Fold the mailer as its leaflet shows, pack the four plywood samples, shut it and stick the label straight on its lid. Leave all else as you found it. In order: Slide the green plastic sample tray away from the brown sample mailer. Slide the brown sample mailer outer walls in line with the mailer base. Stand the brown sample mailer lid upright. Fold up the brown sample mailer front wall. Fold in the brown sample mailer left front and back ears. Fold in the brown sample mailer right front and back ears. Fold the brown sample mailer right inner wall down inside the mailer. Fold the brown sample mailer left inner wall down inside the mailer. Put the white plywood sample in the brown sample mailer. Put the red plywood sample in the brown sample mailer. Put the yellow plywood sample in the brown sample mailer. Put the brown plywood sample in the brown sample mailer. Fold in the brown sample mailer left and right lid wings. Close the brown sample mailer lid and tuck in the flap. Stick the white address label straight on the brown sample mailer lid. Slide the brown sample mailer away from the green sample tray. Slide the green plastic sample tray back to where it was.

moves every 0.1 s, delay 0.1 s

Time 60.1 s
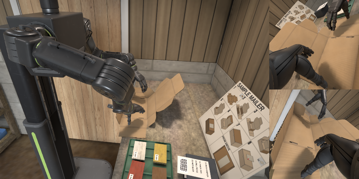C529 R500640433513598516556479580080t513490603i517589604m503589605r489590602l476588586e484550353 L507629489501600500424501565080t513511603i518411604m503410605r490410602l477413586e425586542

R450496489507540490500e434582476 L497553498499501500500
R461498500506538491500e439580500 L498544499
R475499513504534493500e446573521 L499532499
R491501525502526496500e454563533 L500521500
R501502528501518498500e459550534 L500516501
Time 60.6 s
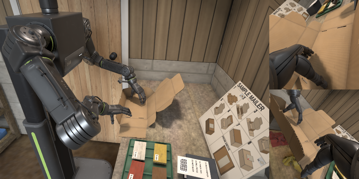C529 R483638430533593513586464535080t513490603i517589604m503589605r489590602l476588586e461582344 L506649487500600498427501568080t513511603i518411604m503410605r490410602l477413586e424592537

R504502520e471532524 Lm500500501
R504501510500504499500 L498510500t499495501m499500500
L499509500501500501500t500487503i500504501m499502501
Lt500480504i500508502m500504501
Lt501473504i500511502m500506502
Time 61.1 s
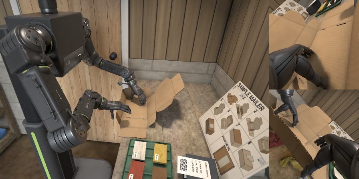C529 R483639437537593509590462521080t513490603i517589604m503589605r489590602l476588586e449595353 L506651487502600498427502568080t513512603i518411604m503410603r490410602l477413586e424592536

Lt500474504i500509502m500507502
Lt500482504i500505502m500506503
Lt500488503i500502501m500505502
R503501500 Lt500492502i500500501m500504502
Lt500495501i500498499m500503501
